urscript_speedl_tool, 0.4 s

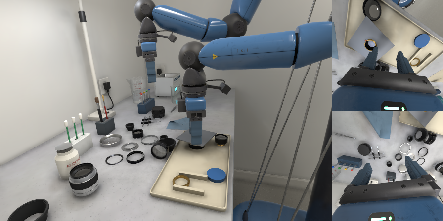R -62 114 713, 0 100 0, 8 0 -100, 94. L 68 260 500, 0 100 1, -4 1 -100, 53. Base. Camera 330, -2 33 94, 100 7 0

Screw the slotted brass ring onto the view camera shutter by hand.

speedl(in_tool([0.000, 0.000, 0.000, 0.00, 0.00, 0.00]), a=5) # right
rq_move(0) # right
speedl(in_tool([-0.086, 0.202, 0.004, 0.00, 0.00, -1.75]), a=5) # left
rq_move(111) # left
set_base([0.000, 0.000, 0.000])
